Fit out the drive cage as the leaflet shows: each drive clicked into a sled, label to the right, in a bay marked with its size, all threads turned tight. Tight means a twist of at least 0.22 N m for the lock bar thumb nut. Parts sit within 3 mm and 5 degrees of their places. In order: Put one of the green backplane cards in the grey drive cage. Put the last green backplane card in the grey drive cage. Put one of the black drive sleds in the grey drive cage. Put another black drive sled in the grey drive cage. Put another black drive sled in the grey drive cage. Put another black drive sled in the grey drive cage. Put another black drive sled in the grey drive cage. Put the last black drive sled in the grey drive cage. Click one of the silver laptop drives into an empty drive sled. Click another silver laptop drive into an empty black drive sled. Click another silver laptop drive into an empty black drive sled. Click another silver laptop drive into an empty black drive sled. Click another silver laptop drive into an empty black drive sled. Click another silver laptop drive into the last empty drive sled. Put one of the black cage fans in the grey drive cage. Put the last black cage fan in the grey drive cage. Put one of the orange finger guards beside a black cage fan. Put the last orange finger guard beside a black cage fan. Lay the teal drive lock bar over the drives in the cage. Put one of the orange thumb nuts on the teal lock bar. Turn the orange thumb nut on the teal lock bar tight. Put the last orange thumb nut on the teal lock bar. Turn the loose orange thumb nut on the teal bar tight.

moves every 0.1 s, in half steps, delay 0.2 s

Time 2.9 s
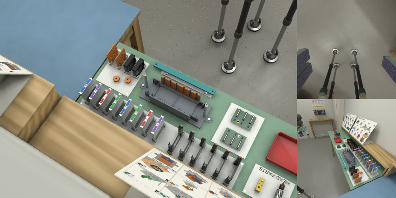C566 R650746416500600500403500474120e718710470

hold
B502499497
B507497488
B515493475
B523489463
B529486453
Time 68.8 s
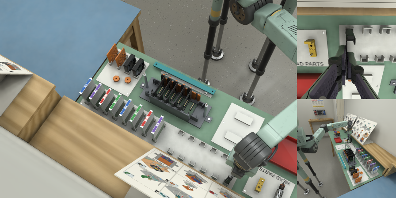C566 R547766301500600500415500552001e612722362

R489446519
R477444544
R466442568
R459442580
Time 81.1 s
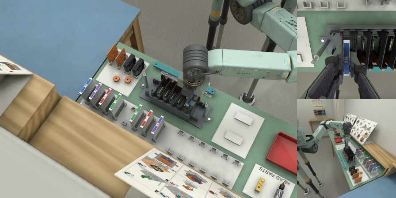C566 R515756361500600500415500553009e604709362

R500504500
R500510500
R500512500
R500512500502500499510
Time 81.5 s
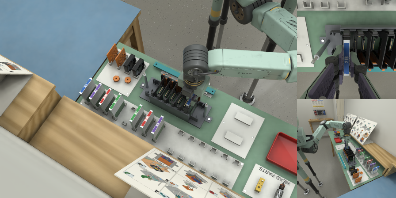C566 R515757360500600500415500553009e604709362

R501508502502500499505
hold
R500500500
hold
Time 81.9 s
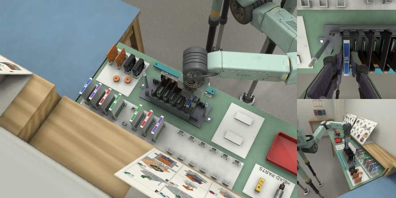C566 R515759361500600500415500553014e604710362

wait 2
R500484500
R497468499
R489462498
R474466493500500500510
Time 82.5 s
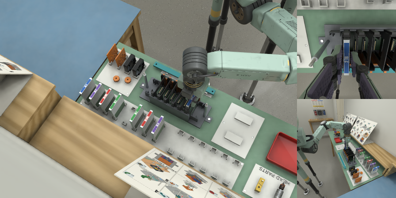C566 R515758361500600501415500553014e604710362

R442480488
R412492484
R400502480
R396502478
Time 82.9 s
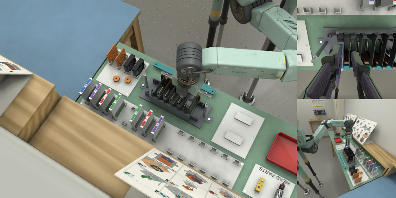C566 R508751359500600501415500553022e597706361

R396502478
R397502479497500502500
R400504480
R413508481
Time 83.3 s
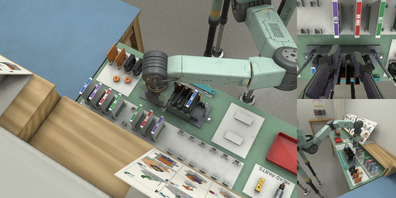C566 R486751354501600501415500553024e574705357

R442518488
R472526494e477506501
R491520497
hold
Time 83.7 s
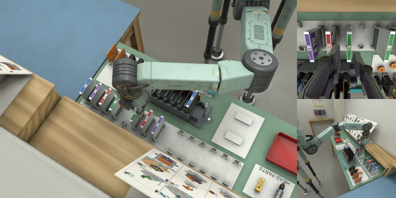C566 R468753351501600501415500553024e556707357

hold
hold
R500510500
R500522500
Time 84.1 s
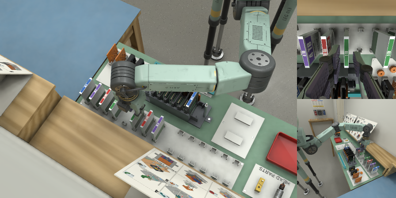C566 R466755350500600500415500553024e556708357

R500528500
R500526500
R500516500
hold
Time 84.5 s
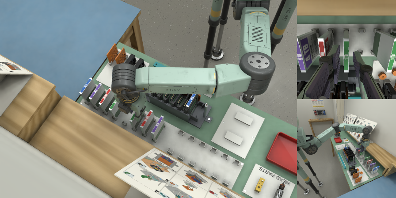C566 R466760350500600500415500553024e556709356

hold
R500498500500500500476
hold
R500500500
hold
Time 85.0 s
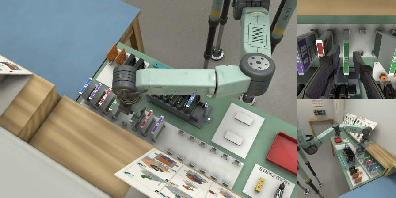C566 R466761350500600500415500553024e556710356

hold
hold
hold
hold
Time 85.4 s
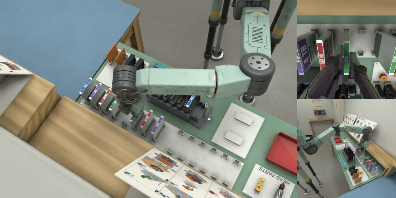C566 R466761350500600500415500553009e556710356

hold
hold
R500488500
R500472500
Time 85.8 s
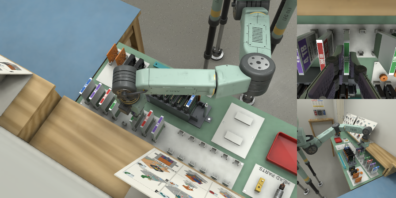C566 R466761350500600500415500553009e556710356

R503454501
R508438502
R518422505
R531410511
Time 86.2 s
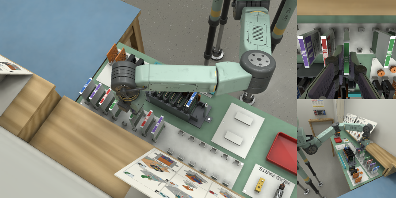C566 R467754350500600500415500553009e556708357

R546412515
R560422518
R575450522
R588478528
